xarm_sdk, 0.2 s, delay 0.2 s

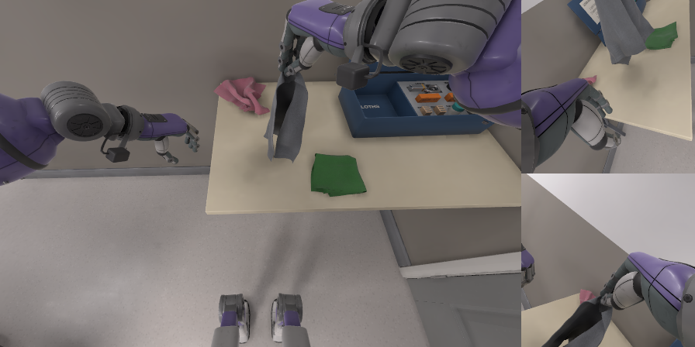R 497 -49 1082, 37 25 -89, 74 50 45, 0, tips 14 41 125, 21 52 126, 4 52 126, -12 47 122. L 451 195 883, 0 0 -100, -71 70 0, 41, tips 15 -19 124, 21 -75 126, 4 -75 125, -12 -75 122. Base. Head 0 60. Camera 155 0 1291, 50 0 -87, 0 -100 0
right.set_servo_cartesian([496.8, -48.6, 1082.0, 153.1, 0.0, 124.2])
right.set_gripper_position(0)
right.move_thumb(14.2, 41.0, 124.8)
right.move_index(20.8, 52.0, 126.0)
right.move_middle(4.0, 51.7, 126.3)
right.move_ring(-12.4, 47.4, 121.9)
left.set_servo_cartesian([450.8, 195.4, 882.7, -179.8, -0.2, -134.8])
left.set_gripper_position(361)
left.move_thumb(15.2, -18.8, 124.4)
left.move_index(21.2, -74.6, 125.8)
left.move_middle(3.9, -74.5, 125.4)
left.move_ring(-12.5, -74.6, 121.5)
base.move(0.0, 0.0, 0.0)
head.move(-0.1, 60.1)

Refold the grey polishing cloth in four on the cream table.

right.set_servo_cartesian([499.9, -45.3, 1089.1, 152.2, -0.1, 124.7])
right.move_thumb(16.5, 60.4, 117.3)
right.move_index(19.8, 40.0, 121.2)
right.move_middle(4.8, 44.6, 123.2)
right.move_ring(-12.4, 47.3, 121.9)
left.move_thumb(15.2, -18.5, 124.5)
left.move_index(21.0, -74.8, 125.3)
left.move_middle(3.8, -74.8, 125.2)
left.move_ring(-12.4, -74.7, 121.5)
